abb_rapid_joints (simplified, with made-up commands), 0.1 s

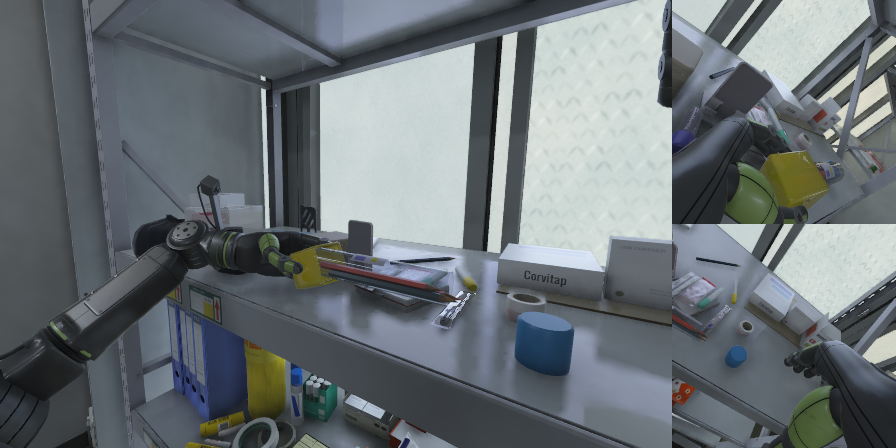R joints 165 -1 -92 42 -61 115 -131, 296 12 1551, 0 0 -100, 100 0 0, 96, tips 15 -12 123, 21 106 124, 4 106 125, -13 107 122, -28 104 102. L joints 105 85 -72 88 158 -69 34, 401 337 1385, -17 -98 -12, -99 17 0, 50, tips 14 -12 124, 24 -77 125, 6 -76 125, -10 -43 56, -22 -42 51. Torso joints 466. Camera 94 61 1495, 78 61 -14, 62 -79 0
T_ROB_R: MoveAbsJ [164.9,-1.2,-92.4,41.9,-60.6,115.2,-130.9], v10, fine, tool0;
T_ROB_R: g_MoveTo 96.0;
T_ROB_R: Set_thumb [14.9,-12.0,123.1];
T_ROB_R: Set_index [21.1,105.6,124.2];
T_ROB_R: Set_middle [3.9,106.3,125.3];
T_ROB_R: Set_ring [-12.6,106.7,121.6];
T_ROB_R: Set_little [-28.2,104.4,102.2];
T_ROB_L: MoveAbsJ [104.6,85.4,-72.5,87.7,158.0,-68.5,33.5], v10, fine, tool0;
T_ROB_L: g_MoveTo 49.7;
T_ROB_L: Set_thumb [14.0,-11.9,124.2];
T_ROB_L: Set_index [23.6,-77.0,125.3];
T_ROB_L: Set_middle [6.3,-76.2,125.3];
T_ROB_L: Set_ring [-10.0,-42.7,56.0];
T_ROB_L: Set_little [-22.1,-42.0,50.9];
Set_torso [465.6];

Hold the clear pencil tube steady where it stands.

T_ROB_R: MoveAbsJ [164.9,-1.1,-92.4,42.0,-60.6,115.2,-130.9], v10, fine, tool0;
T_ROB_L: MoveAbsJ [104.5,85.6,-72.4,87.9,157.4,-68.8,32.8], v30, fine, tool0;
T_ROB_L: g_MoveTo 34.8;
T_ROB_L: Set_thumb [16.0,-30.9,122.0];
T_ROB_L: Set_index [22.8,-67.1,124.3];
T_ROB_L: Set_middle [6.1,-67.0,123.2];
T_ROB_L: Set_ring [-10.4,-42.1,56.6];
T_ROB_L: Set_little [-21.7,-42.1,51.0];
